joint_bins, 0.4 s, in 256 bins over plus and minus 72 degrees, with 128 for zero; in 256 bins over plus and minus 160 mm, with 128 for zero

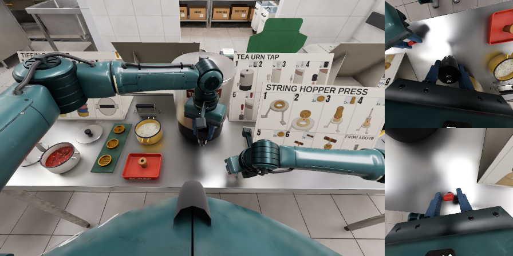R joints 59 50 -93 122 -143 69 68, 395 -152 35, 37 10 -92, 26 -97 0, 37. L joints 88 7 -97 82 89 -83 51, 455 -35 149, -1 0 -100, 40 92 0, 40. Torso joints 414. Base. Head 0 48. Camera 108 0 560, 67 0 -74, 0 -100 0

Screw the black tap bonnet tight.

128 128 128 128 128 128 128 85 127 128 129 128 127 127 41 70 129 128 128 128 128 128
